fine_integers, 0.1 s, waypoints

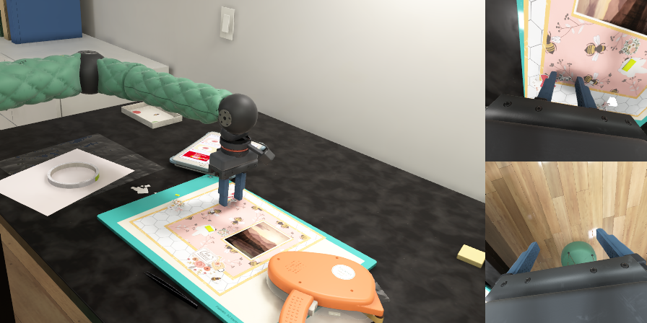R 805 7 174, 0 0 -100, 0 -100 0, 110. L 430 844 29, 0 0 -100, -3 -100 0, 37. Camera 1115 134 603, -61 66 -44, 71 70 8
80507,716,17351,31390,-11,-23,11000,43013,84383,2924,31364,-420,-4,3690

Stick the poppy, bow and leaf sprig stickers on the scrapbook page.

80489,715,17389,31402,-11,-7,11000,43013,84429,2751,31420,-479,23,3618
